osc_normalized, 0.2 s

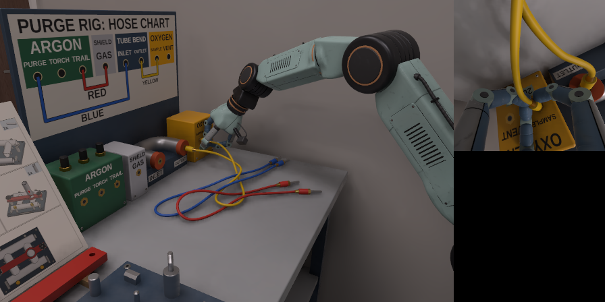R 663 -217 52, 59 4 -81, 66 55 51, 4, tips 0 -7 129, 13 7 132, -9 -1 128. Base. Camera 142 628 419, 44 -82 -36, -88 -48 2

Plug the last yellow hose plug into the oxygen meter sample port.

[0.013, -0.001, 0.001, 0.002, -0.047, -0.004, 0.86, 0.000, 0.000, 0.000, 0.000, 0.000, 0.000, 0.000, 0.000, 0.000, 0.000, 0.000, 0.000]
